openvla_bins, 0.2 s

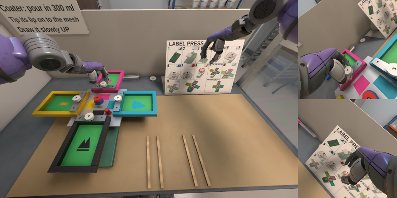R 281 -194 473, 0 65 76, -29 -73 62, 39, tips 15 20 124, 24 73 125, 6 74 125, -10 40 66. L -218 -72 467, 2 63 78, -28 75 -60, 21, tips 16 -30 123, 24 -67 125, 5 -65 124, -10 -43 56. Base. Head -3 50. Camera 464, 0 -65 -76

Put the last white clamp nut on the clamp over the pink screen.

128 128 128 128 128 128 105 128 128 128 128 128 128 128 128 128 128 128 128 128 128 128 126 136 139 15 127 129 128 128 128 128 128 128 128 128 128 128 128 128 128 128 128
